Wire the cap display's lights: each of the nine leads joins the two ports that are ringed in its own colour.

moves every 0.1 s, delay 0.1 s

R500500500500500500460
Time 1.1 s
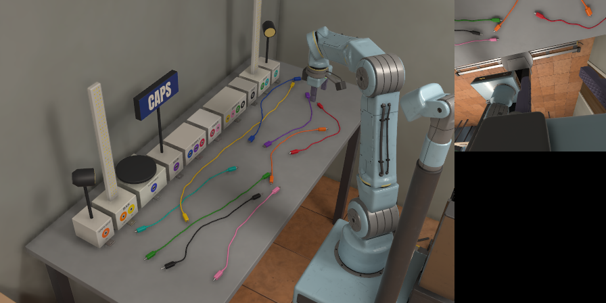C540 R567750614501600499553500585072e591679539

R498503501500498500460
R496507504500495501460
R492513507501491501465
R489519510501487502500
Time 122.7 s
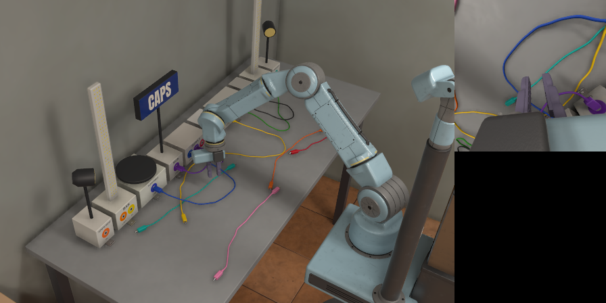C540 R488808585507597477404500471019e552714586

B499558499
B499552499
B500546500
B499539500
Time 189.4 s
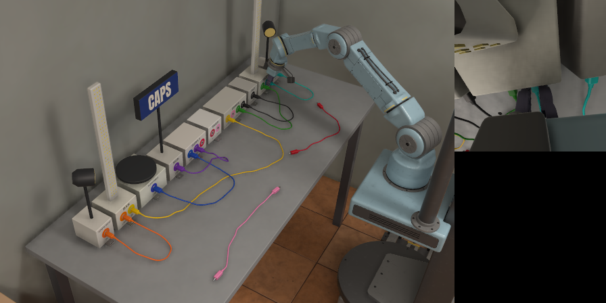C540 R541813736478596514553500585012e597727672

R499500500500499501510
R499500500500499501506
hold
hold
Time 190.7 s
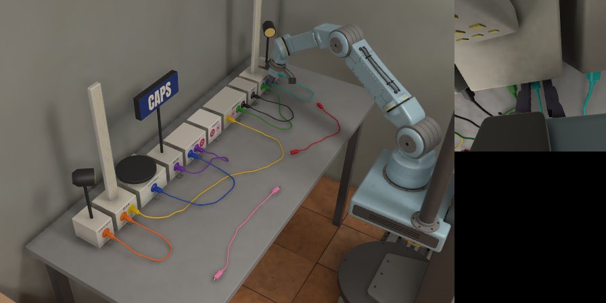C540 R542813735477596514553500585018e599726672

hold
R500500500500500500482
hold
hold
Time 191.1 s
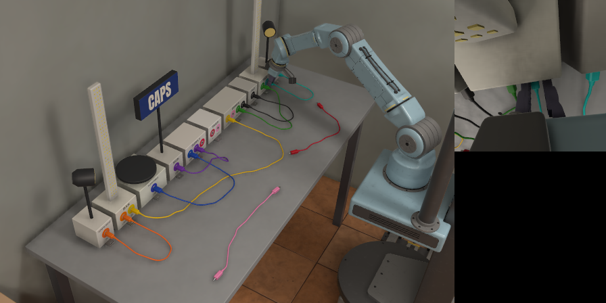C540 R542813736477596514552500585017e599726672

hold
hold
hold
hold
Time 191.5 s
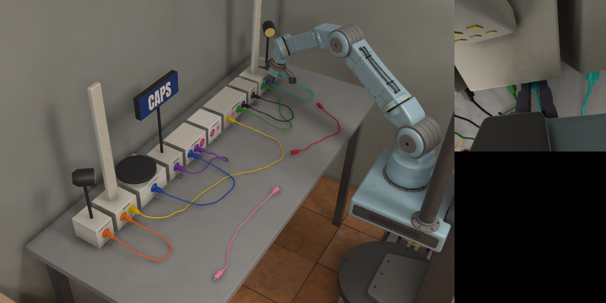C540 R542813736477596514553500585012e599726672

hold
hold
hold
R499500499
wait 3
R498500500
R497500501
R495500501
R494500502
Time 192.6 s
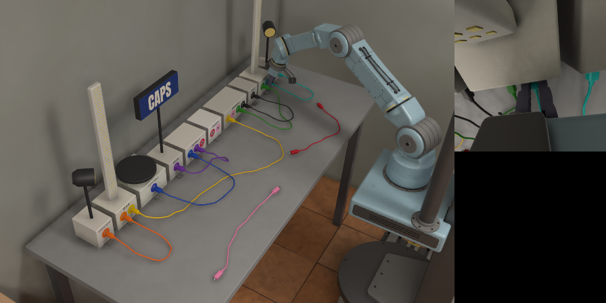C540 R542813736477596514553500585011e598726672

R493500503
hold
hold
R496500501501500501500
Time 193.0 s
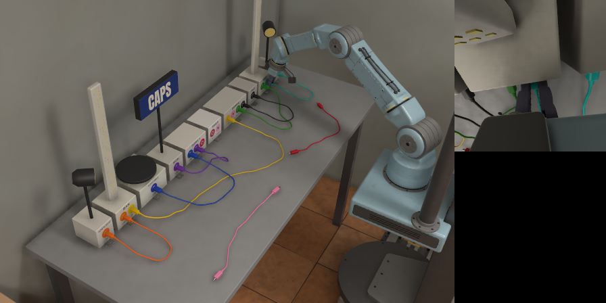C540 R542813736478597513553500585011e598727672

R499500499500500500500
R500500499
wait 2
R500500498500500500510
R500500498500500500507
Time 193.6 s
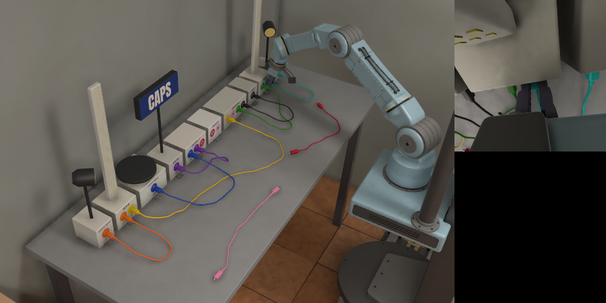C540 R542813736478597514553500585012e598726672

hold
hold
hold
hold
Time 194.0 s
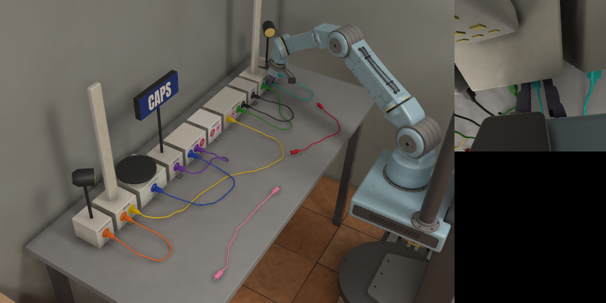C540 R542813735478597514553500585019e598726671

hold
R500500501
hold
R501500501
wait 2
R503492497500501500500
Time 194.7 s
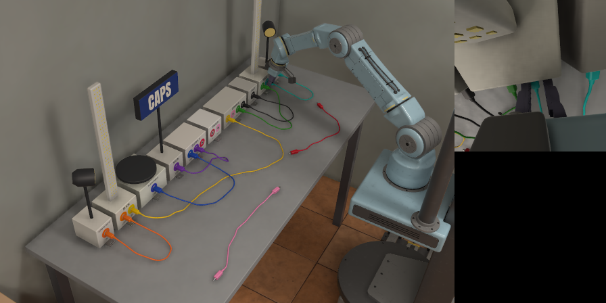C540 R542813736478597514553500585019e598726671

R507485493500504500500e502484489
R513480486500509500500e502475481
R515482478500513500500
R511487466500516500500
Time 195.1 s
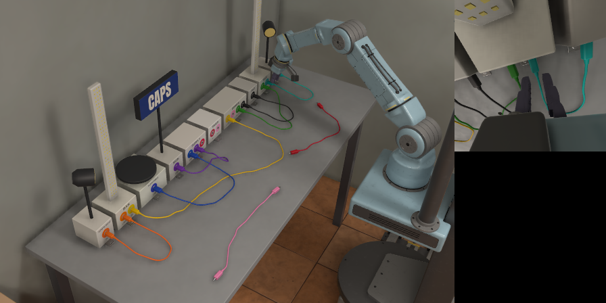C540 R547806730480597516564500577019e600716664

R504494455499517500500
R498499449499517499500
R496500448500516499500
R495502447500516500500
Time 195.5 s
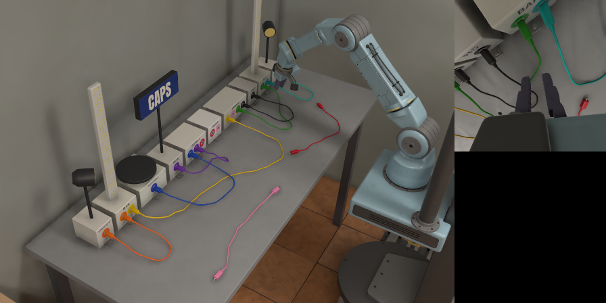C540 R547804709485597521581500559019e595706646

R496502447499516500500
R496502448499516499500
R495502447499516499500
R495502447500516500500
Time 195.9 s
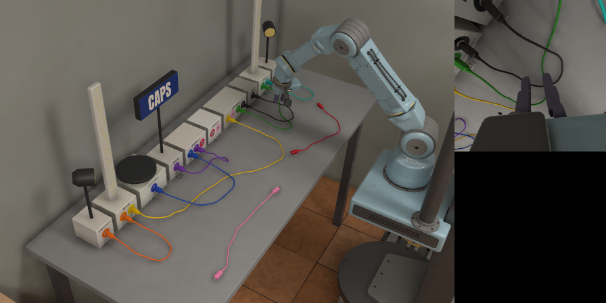C540 R546805686491597523593500537019e590702627

R496501447500516500500
R496501447499516500500
R496502448499516500500
R496502448499516499500
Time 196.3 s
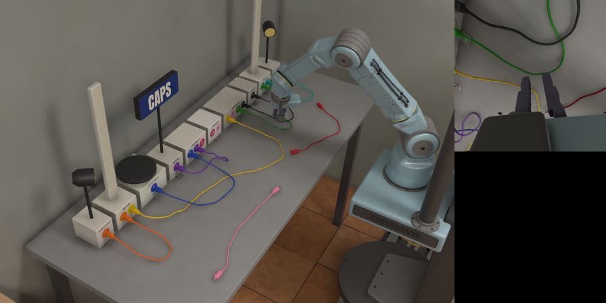C540 R544805663496597525599501513019e588701606

R496502448500516499500
R496502447500516500500
R496502447499516500500
R496502447499516500500
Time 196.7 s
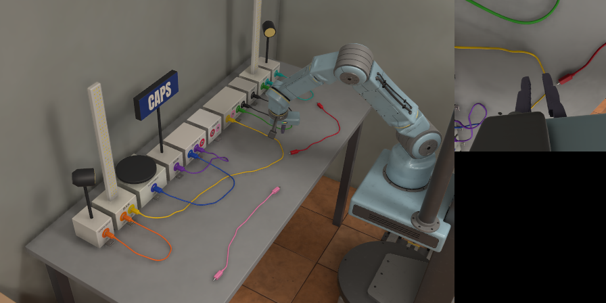C540 R543806643502597525600500492019e588702591

R496502448499516500500e504510457
R497502447499516499500e505512458
R496502447500516499500e506512461
R496502448500516500500
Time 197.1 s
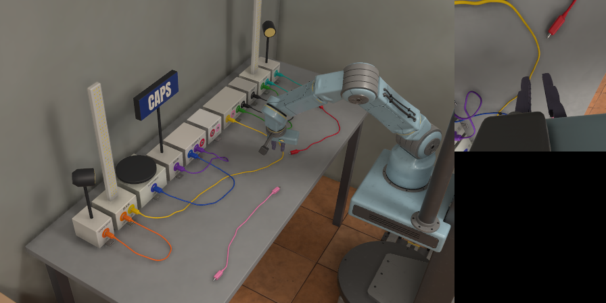C540 R541807620508597523595500468019e589706573

R496503447499516500500
R496505449499516500500
R497507452500516500500
R498508459500514500500
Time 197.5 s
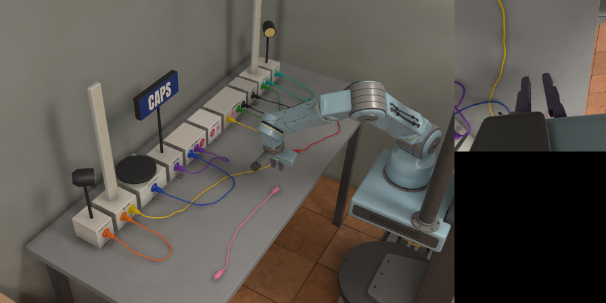C540 R539808597513597521584500445019e592711558

R498507467499512500500
R498505478499509500500
R499504486500505500500
R499502494500502500500
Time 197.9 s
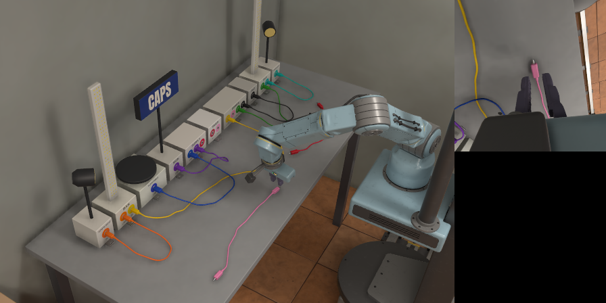C540 R538811585517597518574500432019e594717550

R500500498
R500500500
hold
hold
hold
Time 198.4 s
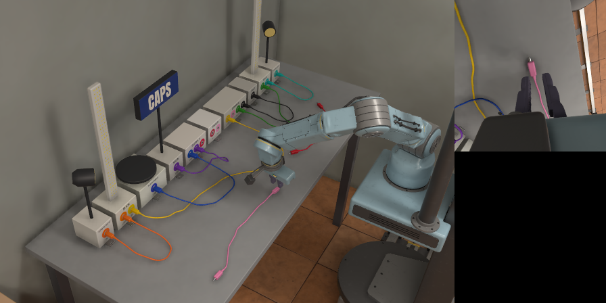C540 R538811583517597518573500432019e594718549

hold
R499506502500499500503
R499513503
R498518503500499500500
R499518503
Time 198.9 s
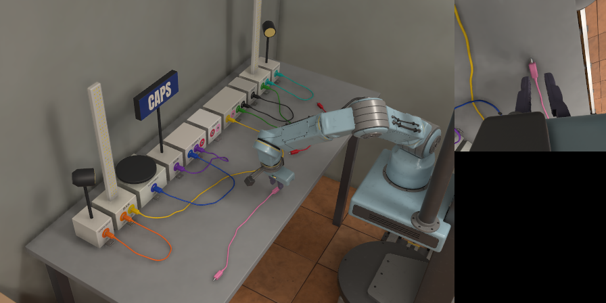C540 R538814584517597518574500432022e593719549

R499515502500499500500
R500511501
hold
R500501500
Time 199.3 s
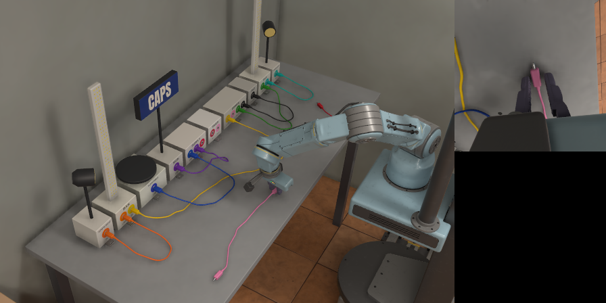C540 R538820585516597518574500433022e590723548

hold
hold
R500500500500500500478
hold
hold
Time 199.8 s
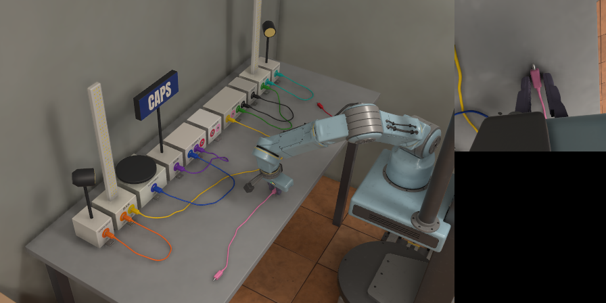C540 R538821585516597518575500433015e590723548

hold
hold
hold
hold
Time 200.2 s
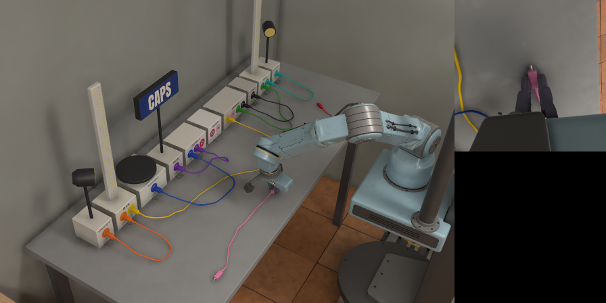C540 R538821585516597518575500433011e590723548

hold
R500491502500499500500
R499483506500497500500
R497482513500491500500
R494485519500486500500
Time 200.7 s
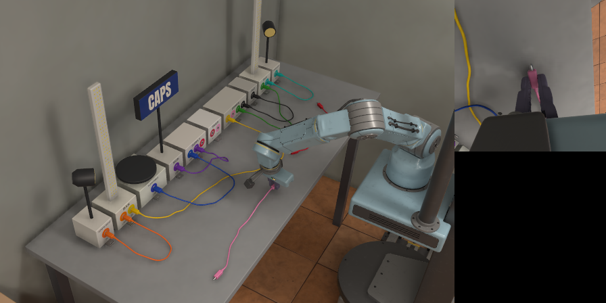C540 R537815588515597519579500438011e591719551

R494486522500483500500
R494486523500483500500
R493487523500482500500
R493488524501482500500
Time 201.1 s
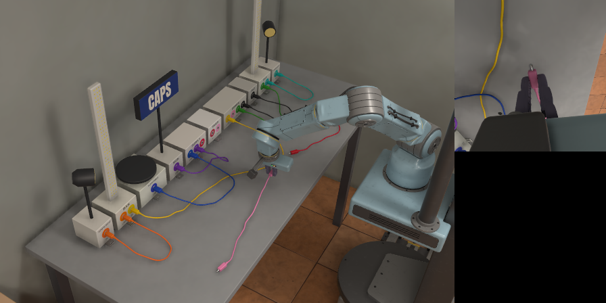C540 R535810596511597522591500458011e591714557

R493490525501482501500
R492492527500482501500
R492496529500482500500
R492499528500482500500
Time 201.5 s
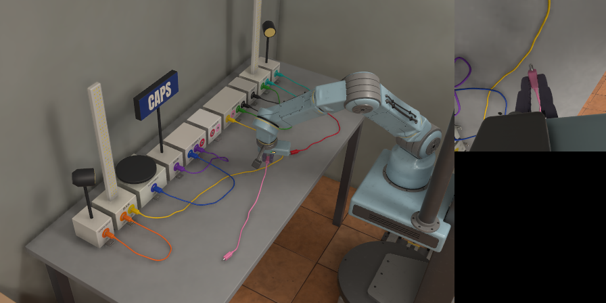C540 R531806608504597524599500484011e590709566

R492500529501482500500
R492499530501482500500
R491500529500482500500
R491500530500482500500
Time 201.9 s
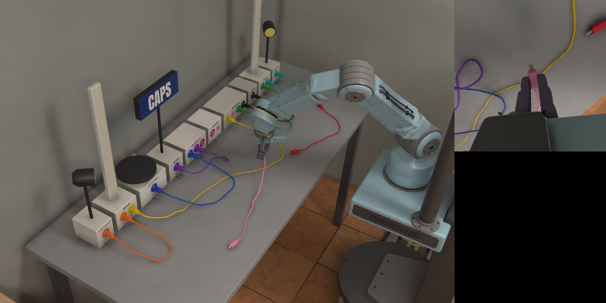C540 R528806620497597525599500512011e587707576

R492500530500482501500
R492499529500482501500
R492500529500482500500
R491500530500482500500
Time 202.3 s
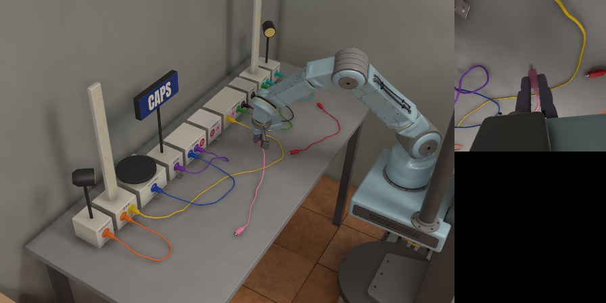C540 R524806635490597522591500542011e584705593

R492500529500482500500
R492500529501482500500
R492500529501482500500
R492500529500482501500
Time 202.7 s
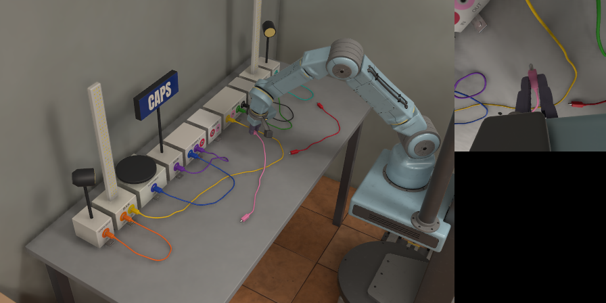C540 R521806646485597519578499563011e584705604

R492500530500482501500
R492501531500483500500
R491507534500486500500
R490512537500490500500
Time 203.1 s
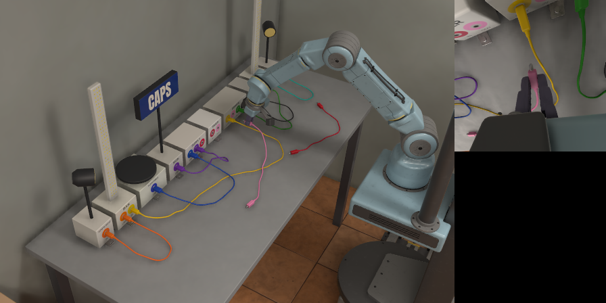C540 R517807659480597514559500581011e583706619

R490513535500494500500
R491512528
R491508519
R491504511
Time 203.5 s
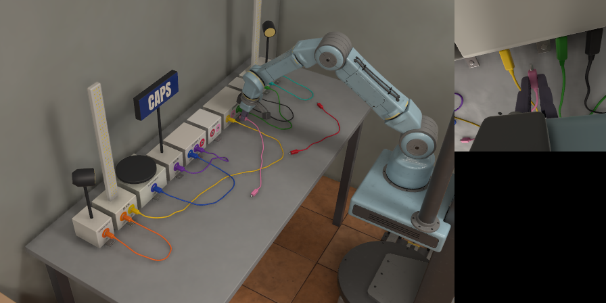C540 R513812673479597513552500585011e580714632

R494501505
hold
hold
hold
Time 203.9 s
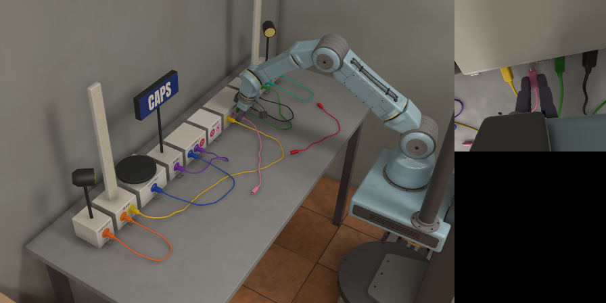C540 R511813675479597513553500585011e579717634

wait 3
R499500501
R497500502
R496500503
R496499503
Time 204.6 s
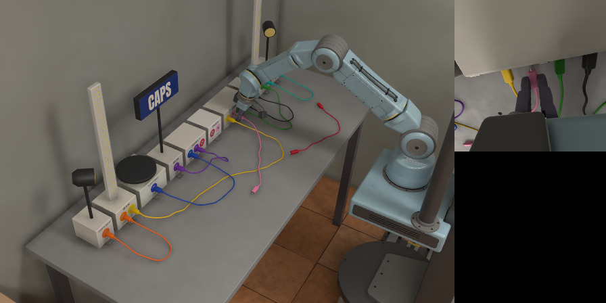C540 R509813676479597513553500585011e578718634

R497499502
R497500502
R496501502
R496501503
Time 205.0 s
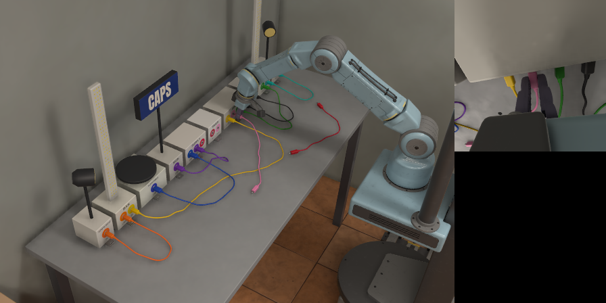C540 R508813677479597513553500585011e578719634

R497500502
R496500503
R495500503
R494500503
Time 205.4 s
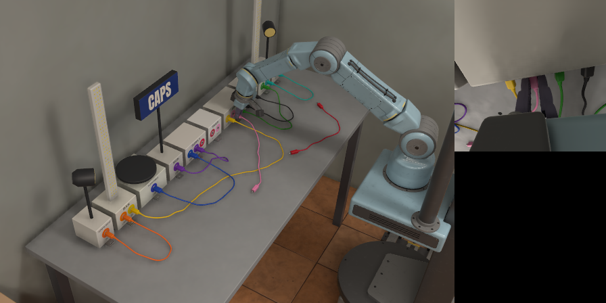C540 R507813677480597512553500585011e577720635

R493500504
R493500504
R492500505
R492500505
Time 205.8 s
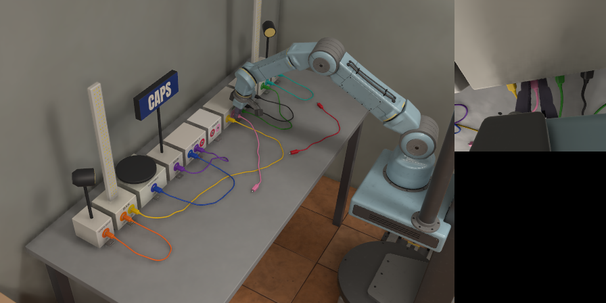C540 R507813678481597512553500585011e576721635

R492500505
hold
hold
R496500502501500501500
R500500500500500500500
